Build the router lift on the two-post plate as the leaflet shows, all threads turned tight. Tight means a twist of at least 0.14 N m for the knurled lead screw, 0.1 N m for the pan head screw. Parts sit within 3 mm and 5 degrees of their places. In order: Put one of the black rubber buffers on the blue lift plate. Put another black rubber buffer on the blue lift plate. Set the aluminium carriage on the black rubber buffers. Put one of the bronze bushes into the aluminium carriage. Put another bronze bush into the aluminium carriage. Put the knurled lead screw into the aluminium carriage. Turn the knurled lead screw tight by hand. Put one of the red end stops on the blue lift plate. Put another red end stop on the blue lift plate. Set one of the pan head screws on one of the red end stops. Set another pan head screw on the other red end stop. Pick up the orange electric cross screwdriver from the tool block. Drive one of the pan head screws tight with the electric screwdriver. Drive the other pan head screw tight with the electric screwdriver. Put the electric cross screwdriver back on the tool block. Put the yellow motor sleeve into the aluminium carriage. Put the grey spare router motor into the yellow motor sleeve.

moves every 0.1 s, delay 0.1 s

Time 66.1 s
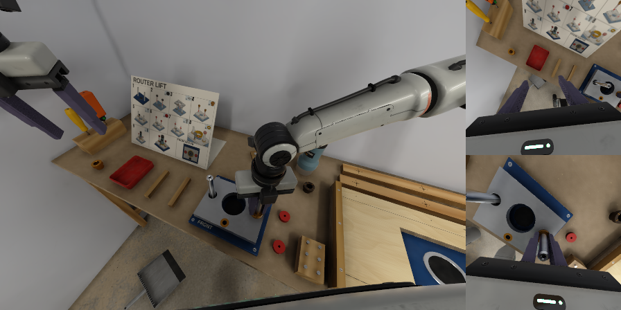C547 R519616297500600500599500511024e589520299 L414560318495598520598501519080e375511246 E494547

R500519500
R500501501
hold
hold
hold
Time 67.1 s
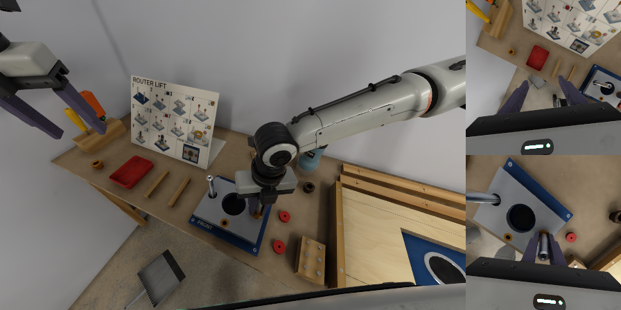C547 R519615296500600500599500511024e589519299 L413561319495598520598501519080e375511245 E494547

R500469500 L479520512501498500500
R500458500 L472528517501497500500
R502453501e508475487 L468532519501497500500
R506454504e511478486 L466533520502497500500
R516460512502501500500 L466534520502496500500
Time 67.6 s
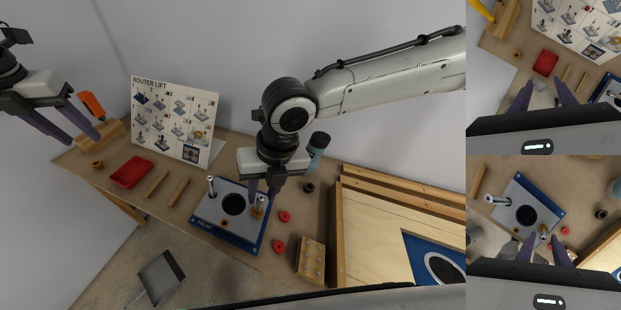C547 R520595297500600500599500511040e592511294 L400574327494598521597501523056e373517245 E494547

R527468520503502500500 L467534521501496501500
R533474526503502500500 L467533521501497501500
R535478528504502500500 L467532521502497500500
R536479528505502500500 L467533521502497500500e503509510
R536478527505502500500 L467533521502497501500e505508513
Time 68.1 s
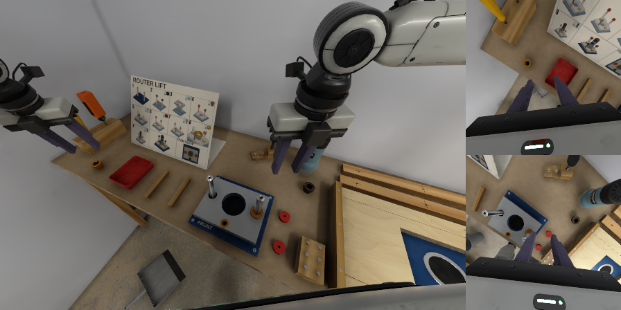C547 R538578310499600507600501507040e610509282 L380594339493597522595500530056e373525250 E494547

R536478527505502499500 L467533521502497501500
R536478528505502499500e516501483 L468533520502497501500
R535478528504502500500e514501484 L471535519502497500500
R536478527504502500500 L477533516501497500500
R535479526505502499500 L487526510
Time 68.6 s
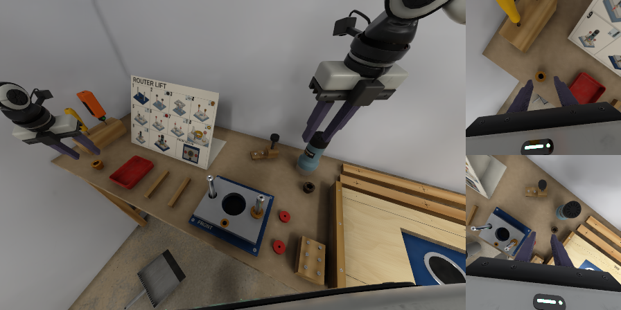C547 R556567324498599515600501504040e618510274 L364611348491597523594500535056e377531258 E494547

R531481524504502499500 L495518505
R523486518503502499500 L499509501
R514492511
R507496505
R502499502501500500500
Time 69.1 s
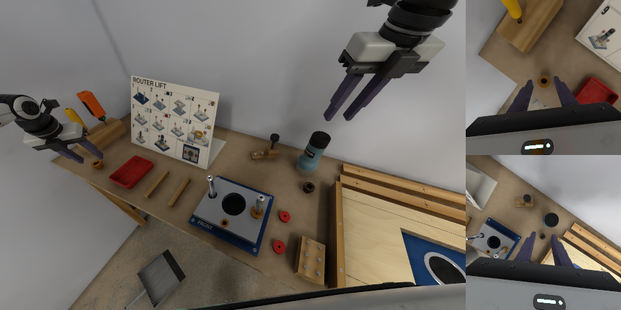C547 R568559333500598520600500502040e621512270 L361618350491597524593500536056e379536262 E494547

hold
hold
hold
L500503500
L500507500501500500500
L500513501
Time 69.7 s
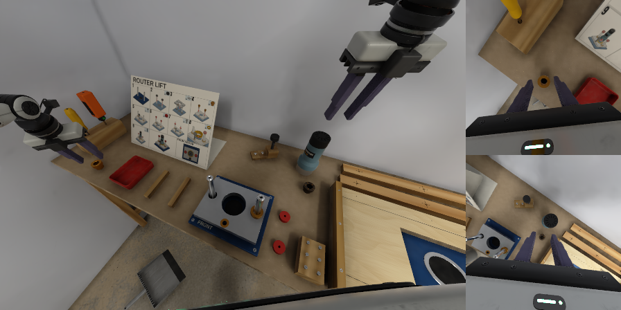C547 R569559334500598520600500502040e622512270 L361619350491597524593500536056e378536261 E494547

L500516501
L501514500
L500510500
L500505500
hold
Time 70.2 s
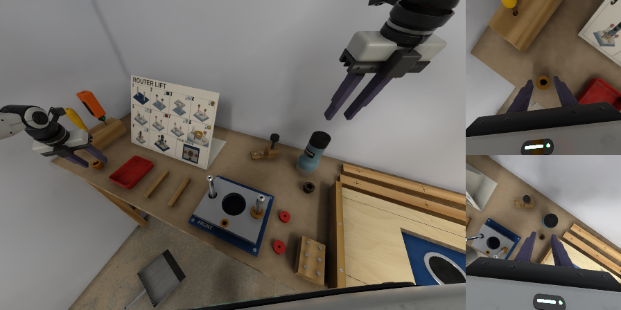C547 R568559334500598520600500502040e622512270 L362625350491596525593500536056e379539262 E494547

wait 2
L500500500500500500460
L500500500500500500460
L500500500500500500460
hold
L500500500500500500460
L500500500500500500463
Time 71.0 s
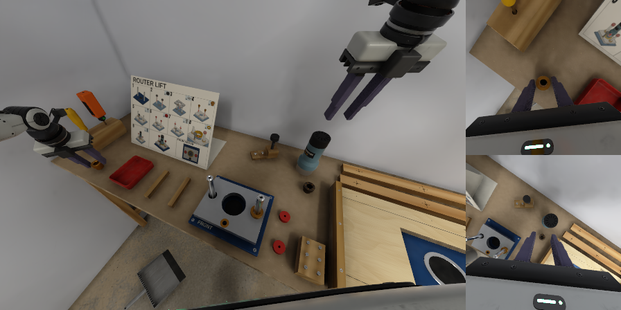C547 R568559334500598520600500502040e622512270 L362625350491596525593500536037e379539262 E494547

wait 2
L500496500
L500488500
L501475500e498486496
L505461498e496479493
L517460494500501500500
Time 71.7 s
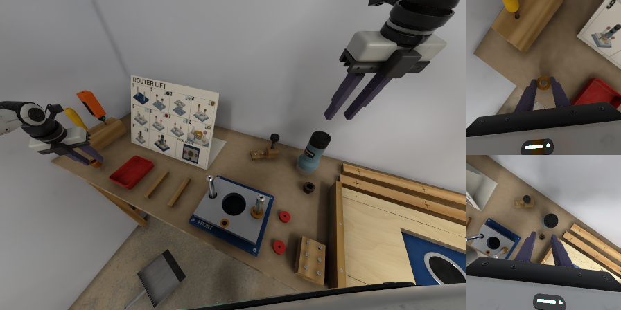C547 R569559334500598520600500502040e622512270 L362620350491596525593500536037e378536261 E494547

L534471489500502500500
L545481486500503500500
L549486485499503500500
L551487484499503500500e498489493
L551488485500503499500e500488496
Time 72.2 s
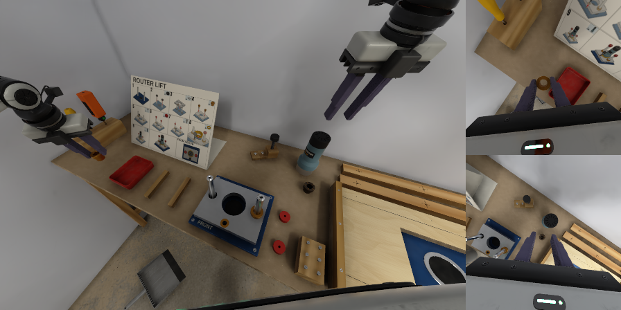C547 R568559334500598520600500502040e622512270 L380605344491596525595500532037e375528254 E494547

L551488485500503499500
L551488484499503499500
R500499500 L551487484499504500500
L551488485499504500500e508489509
L550488485500503499500e510487511
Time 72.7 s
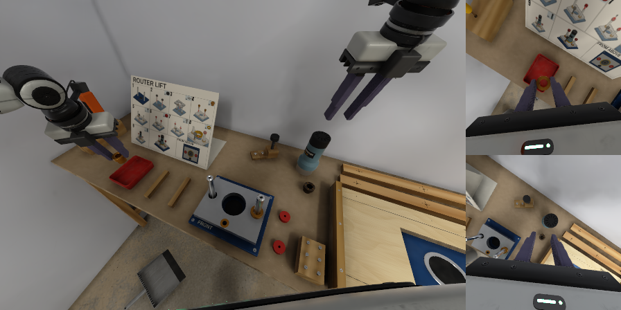C547 R569559334500598520600500502040e622512270 L408598335492596525596501527037e376523254 E494547

L550488484500503499500e512488513
L550488484500503499500e515487515
L551488485499503500500
L551487485499503500500
L550487484500503500500
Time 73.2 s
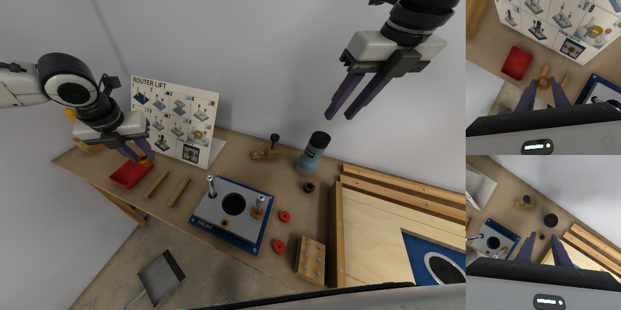C547 R568559334500598520600500502040e622512270 L439591326494597525598501521037e386514264 E494547

L550487484500504499500
L550488484500504499500e528484518
L551488485500503499500e532482518
L551488485500503500500e535484518
L549491485500503500500e536488517
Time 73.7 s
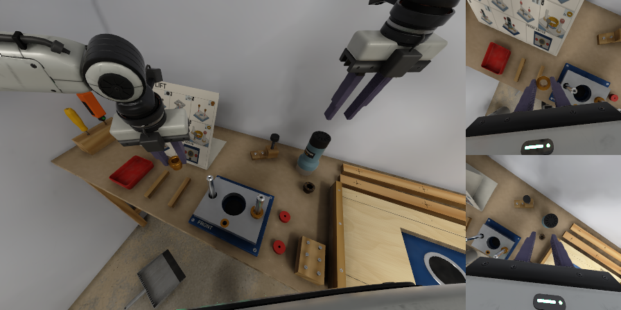C547 R568559334500598520600500502040e622512270 L464585318496596526599500515037e398507273 E494547

L547496485500503499500e536492516
L536503489500503499500e527496512
L518511494
L505512499
L500506500
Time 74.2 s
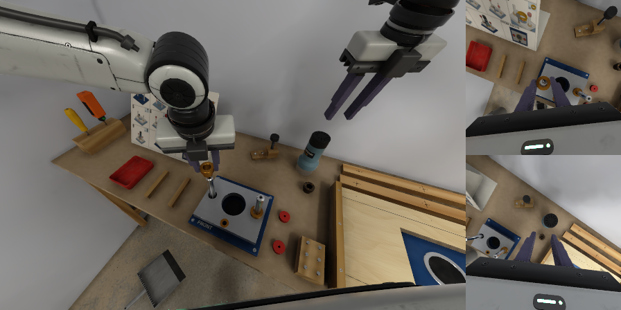C547 R568559334500598520600500502040e621512270 L485586312497596526599500511037e415504281 E494547

hold
hold
hold
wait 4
L500500501
L500502501
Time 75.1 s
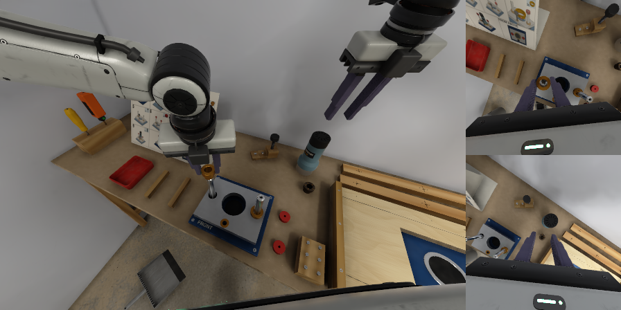C547 R568559334500598520600500502040e622512270 L485587312497596526599500511037e415505281 E494547

L500504501
L500504500
L500504500
L500504500
L500504500
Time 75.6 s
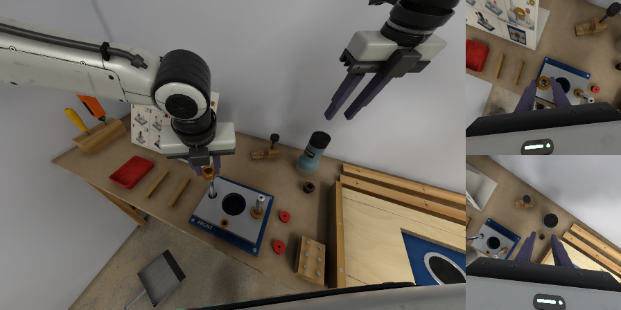C547 R568559334500598520600500502040e622512270 L485588312497596526599500511037e415506281 E494547

L500504500
L500504500
L500503500
hold
hold
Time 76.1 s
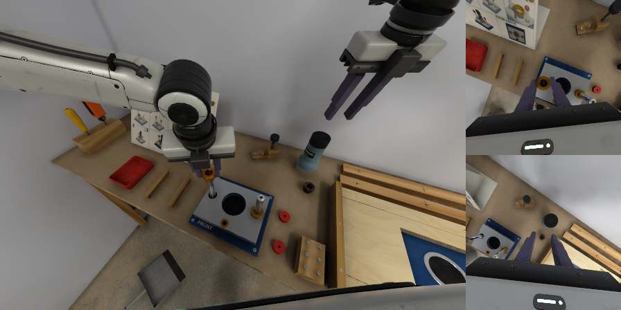C547 R568559334500598520600500502040e622512270 L485591312497597526599500511037e415507282 E494547

hold
L500504500
L500509500
L500518500
L500526500
L500531500
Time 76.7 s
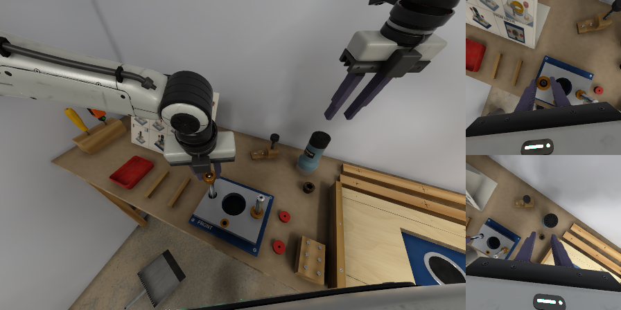C547 R568559334500598520600500502040e622512270 L485595312497596526599500511037e416509283 E494547

L500532500e505513507
L500531500e506513507
L501528500e505515507
L500520500e504510504
L500512500
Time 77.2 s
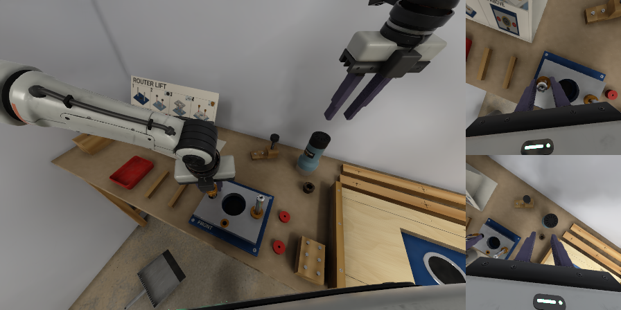C547 R568559334500598520600500502040e622512270 L485612312497596526599501511037e418517287 E494547

L500505500
hold
hold
hold
L500500500
hold
hold
hold
L500500500500500500511
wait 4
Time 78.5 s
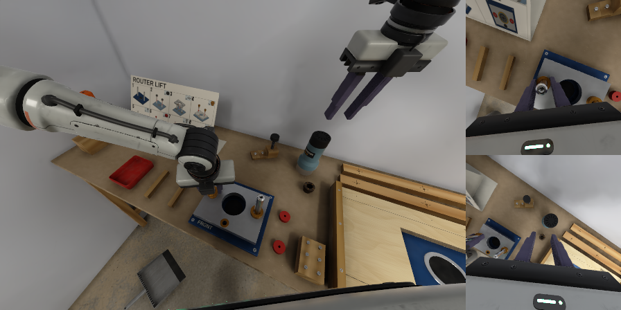C547 R568559334500598520600500502040e622512270 L485615312497596526599500511036e419518288 E494547

hold
hold
hold
L500499500499500500500
L500494500495500500500
L500491499491500499500
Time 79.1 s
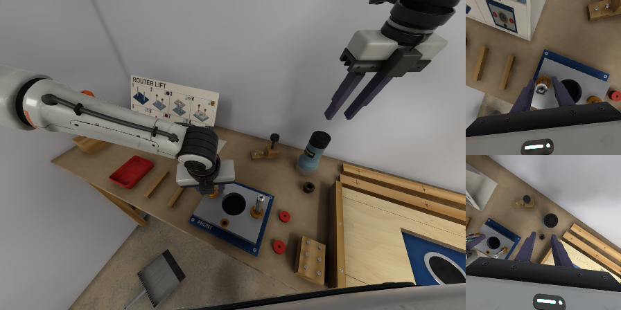C547 R568559334500598520600500502040e622512270 L485614312497597525599501510047e419518288 E494547

L500493499488500498500
L500497498487500498500
L501500498487500498500
L501501499489500499500
hold
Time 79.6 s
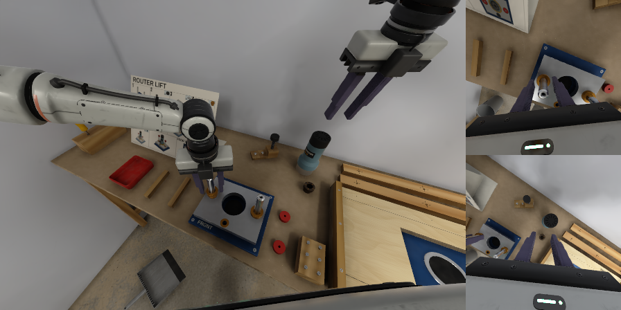C547 R568559334500598520600500502040e622512270 L485612312500600501599500511047e417522288 E494547

L500500500499500500500
L500500499
hold
L500500500500500500477
hold
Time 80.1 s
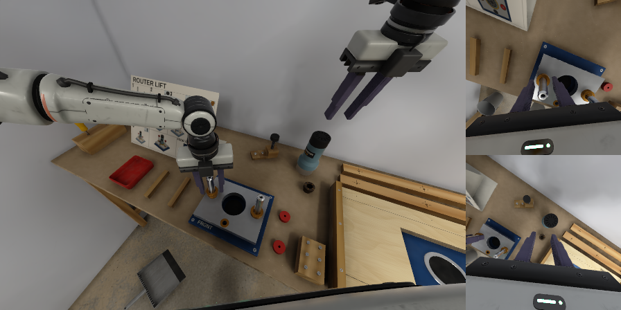C547 R568559334500598520600500502040e622512270 L485612311500600499599500510047e417522288 E494547

hold
hold
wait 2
L500501500
L500503500
L500505500
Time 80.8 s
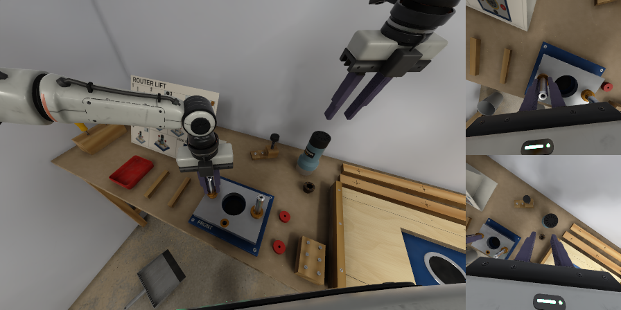C547 R568559334500598520600500502040e622512270 L485612311500600499599500510024e417522288 E494547

L500506501
L500506501
L500508501
R500501501 L500509501
L500510501
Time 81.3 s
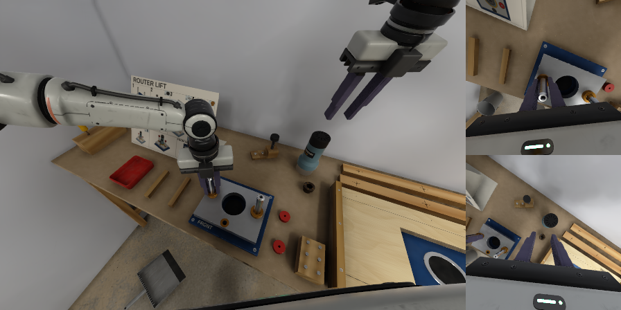C547 R568559334500598520600500502040e622512270 L485614312500600499599500510024e417524289 E494547

L500512501
L500512501
L500513501
L500513501e501503501
L500513501
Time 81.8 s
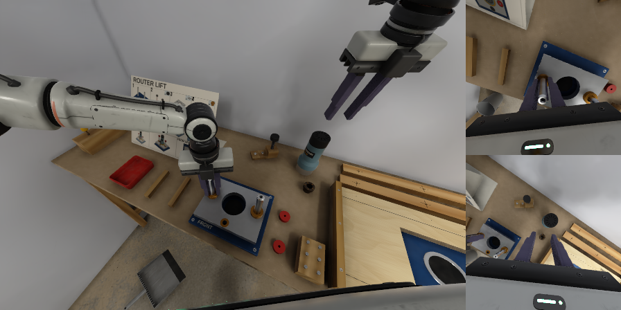C547 R568559334500598520600500502040e622512270 L485616312500600499599500510024e418524289 E494547

L500514501
L500516501
L500518501
L500520501
L500501502
hold
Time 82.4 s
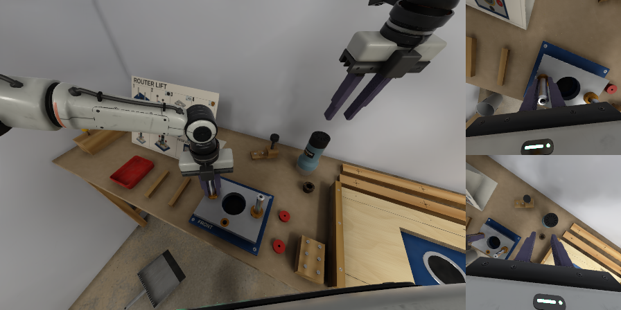C547 R568559334500598521600500502040e622512271 L485616312500600500599500510024e418525290 E494547

hold
hold
hold
hold
R497505505499502500514 L500493499500500500516
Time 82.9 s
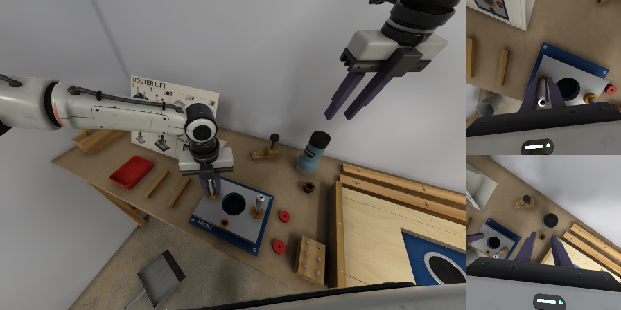C547 R568559334500598520600500502040e622512270 L485616312500600500599500510024e418524289 E494547

R493511510498504500500 L499482499
R488519518497506500500 L499466500
R483525526496509500500 L499455500
R480529530495510500500 L496450500e495474490
R478531531495511501500 L489451501500499500500e491473487
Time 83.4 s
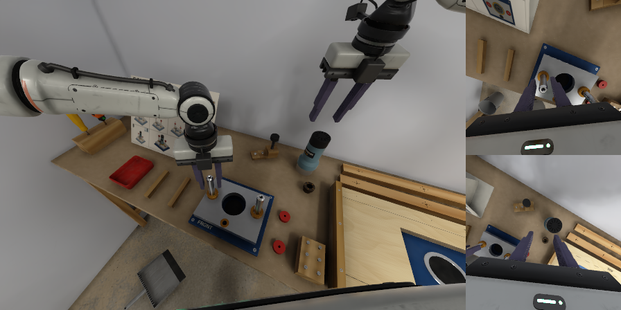C547 R563566341501599516600500492054e615511278 L485603312500600500599500511040e416518287 E494547

R478531531496511501500 L474459502502499501500
R478530531496511501500 L459470504503499501500
R478531532496511501500 L452477505504498500500
R478531532496511502500e459514526 L450479505504498501500
R480532528496510502500 L450479504504498501500
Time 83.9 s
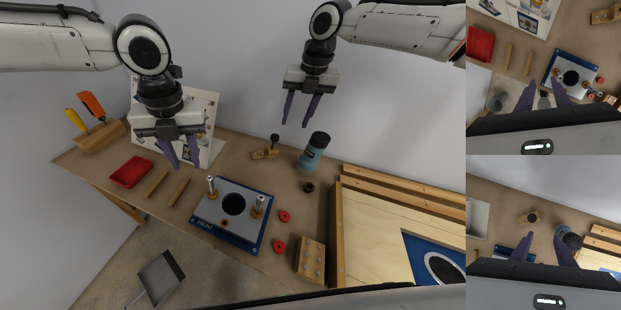C547 R550585360502600504595499470054e591518298 L466581313500600506599499513040e398509273 E494547

R483532524497509502500 L450479504504498501500
R490527515 L449479504504498501500e471500469
R496519507501502500500 L450479504504499502500
R500509502501501500500 L450478504504499502500
L450478505504498502500
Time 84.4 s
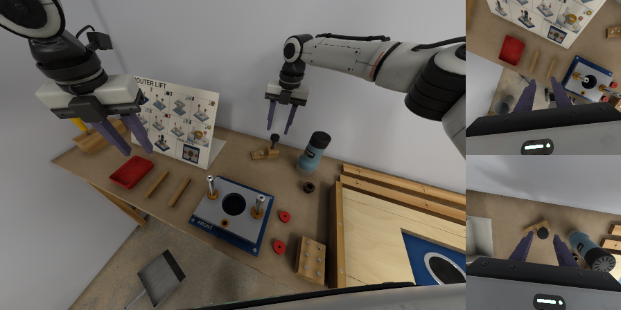C547 R544599368500600500591500459054e580526303 L438569316498599514599500516040e381510256 E494547

L451480505504498501500
L455481504503498501500e487504478
L467486503502498501500e492501484
R500500500 L480491502502499501500
L490496501
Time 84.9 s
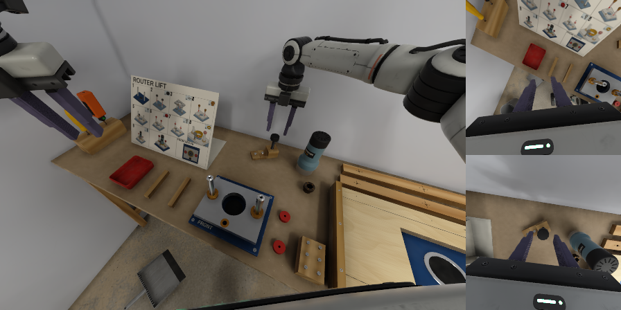C547 R544599369500600500591500459054e581526303 L416560318497598519598499519040e375513246 E494547

hold
hold
hold
hold
hold
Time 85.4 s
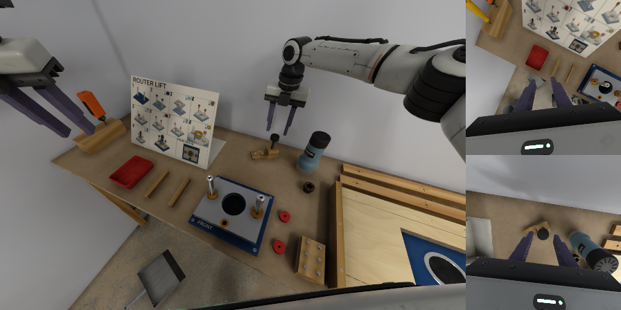C547 R544599369500600500591500459054e580526303 L414559318496598520598500519040e374513245 E494547

R499504499
R499510498
R500516499
R500520500
R500518500
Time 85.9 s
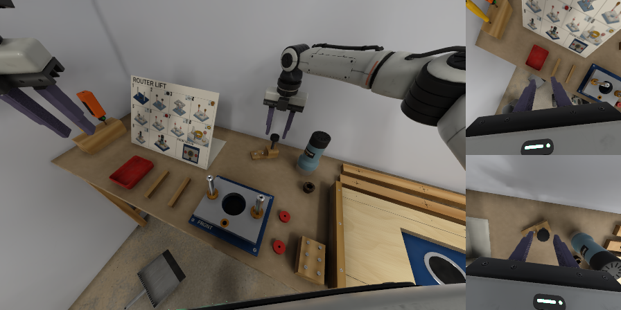C547 R544605368500600500591500459054e581529303 L414559318496598520598500519040e374513245 E494547

R500512500
R500505500
hold
hold
R500500500500500500460
R500500500500500500460
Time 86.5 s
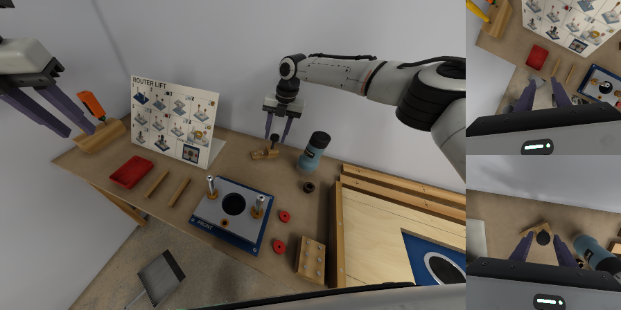C547 R544608368500600500591500459054e581531303 L414559318496598520598500519040e374513245 E494547

R500500500500500500460
R500500500500500500460
R500500500500500500490
R500500500500500500490
R500496500500500500490
R500489500
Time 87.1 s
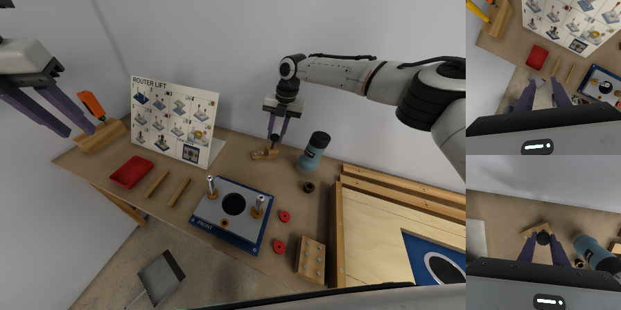C547 R544608368500600500591500459034e581531303 L414559318496598520598500519040e374513245 E494547

R500475499e500485498
R499461498500499500500e499478497
R494461490500492500500
R486474477500483500500
R481487468500476500500
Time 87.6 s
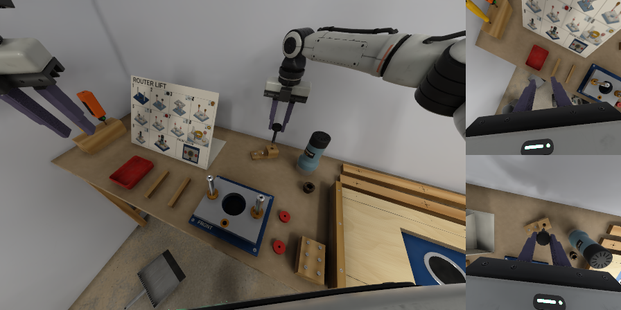C547 R542593365500600500595500467034e582523302 L414559318496598520598500519040e375513245 E494547

R478494465499473500500
R478498464499473500500e509493495
R478500463499473500500e506493496
R478499463499472500500
R478499463499472500500
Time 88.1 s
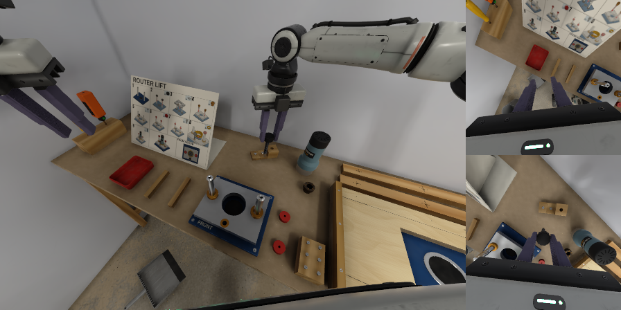C547 R530590345500600500598500518034e588518298 L414559318496598520598500519040e374513245 E494547

R478499464499473500500
R477499464499473500500
R477499463499472500500e496496500
R478499463500472501500e493495501
R478499464500473501500e492496502
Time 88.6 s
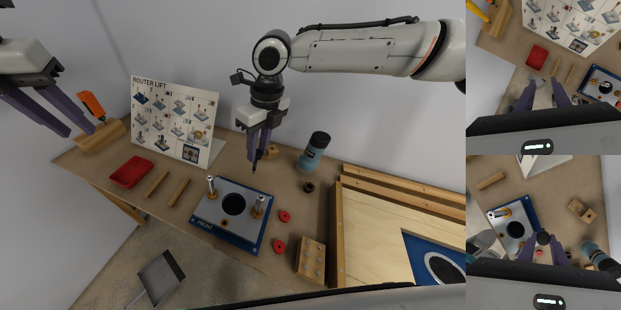C547 R517589323500600501572500569034e587516298 L414559318496598520598500519040e374513245 E494547

R478500464499473500500
R478500463499473500500
R478499463499473500500
R478499464500472500500
R478499464500472500500e479495503
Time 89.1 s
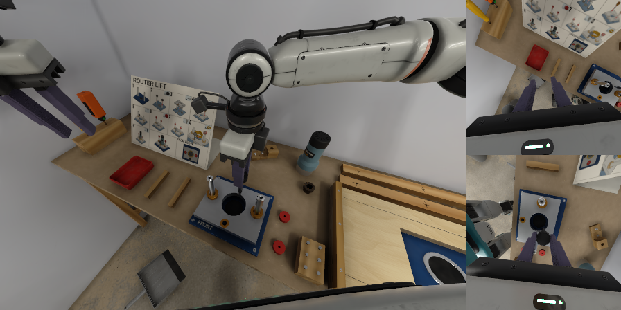C547 R504590303500600500527500596034e579515301 L414559318496598520598500519040e374513245 E494547

R478502465499474500500
R479506467499476500500
R485512475499481501500
R493515488500490501500
R498513496
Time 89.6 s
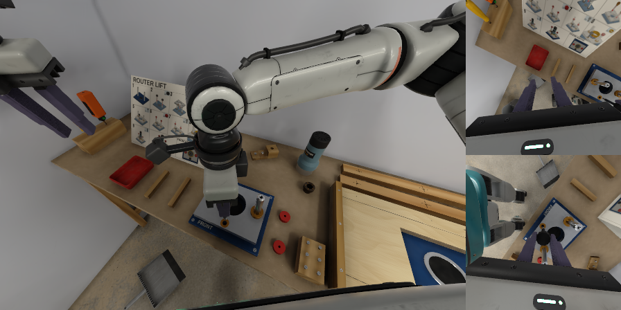C547 R496593289500600500490500599034e570515302 L414559318496598520598500519040e375513245 E494547

hold
R500501500
hold
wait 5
R500500501
R500502501
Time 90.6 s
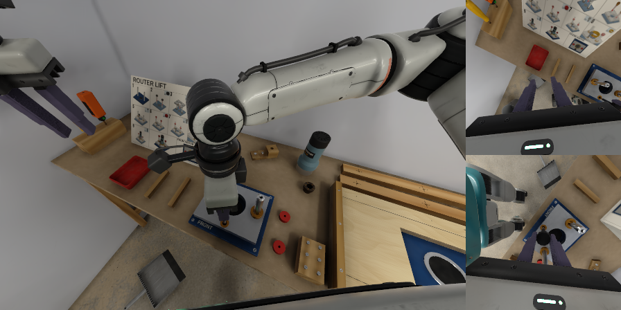C547 R496595288500600500489500599034e569517303 L414559318496598520598500519040e374513245 E494547

R500504500
R500505500
R500505500
R500505500
R500505500
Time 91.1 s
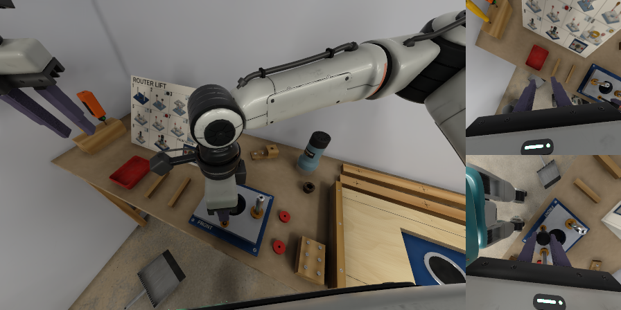C547 R495597289500600500489500599034e568518303 L414559318496598520598500519040e374513245 E494547

R500505500
R500505500
R500505500
R500505500
R500505499
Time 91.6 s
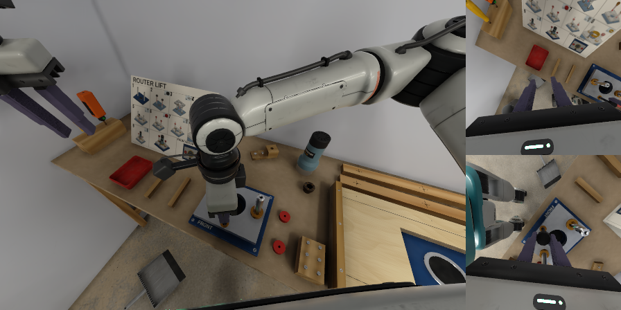C547 R496601289500600500489500599034e568520304 L414559318496598520598500519040e374513245 E494547

R500505499
R500504500
hold
hold
R501501501500522500500e500496499
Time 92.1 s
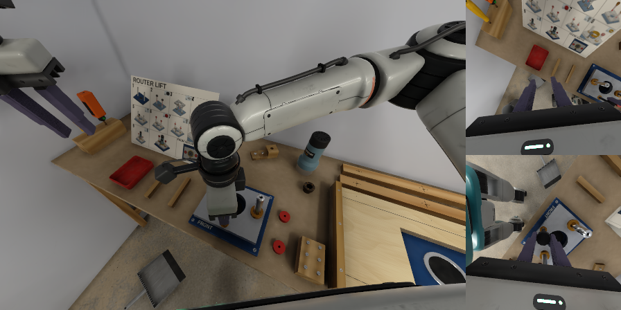C547 R495602288500600500489500599034e568521304 L414559318496598520598500519040e374513245 E494547

R501502501500544500500
R500502501499552500500e498492498
R500502501499553500500
R500502501499553500500
R500502501499553500500e498491497
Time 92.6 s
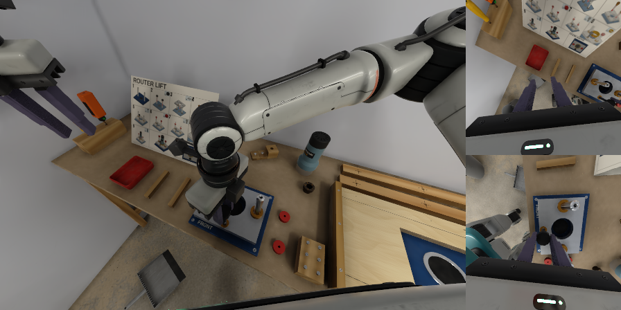C547 R495603289500600500565500576034e567518303 L414559318496598520598500519040e374513245 E494547

R500502501500553500500
R501502501500554500500
R501502501500553501500
R501502501500553500500
R501502501500553500500e498489496
